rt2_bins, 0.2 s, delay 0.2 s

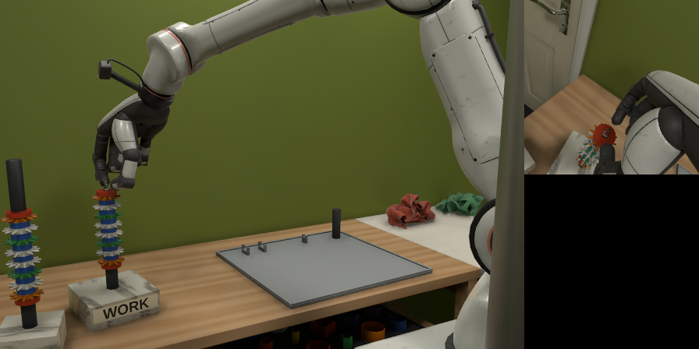R 605 432 240, -6 22 -97, 98 22 -1, 20, tips 25 37 155, 24 96 157, 9 63 96, -14 59 85, -30 57 77. Base. Camera -384 588 448, 89 -42 -19, -43 -90 -1

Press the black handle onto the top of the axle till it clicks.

0 136 98 126 126 129 123 204 128 128 128 128 128 128 128 128 130 128 127 129 128 128 128 128 128 128
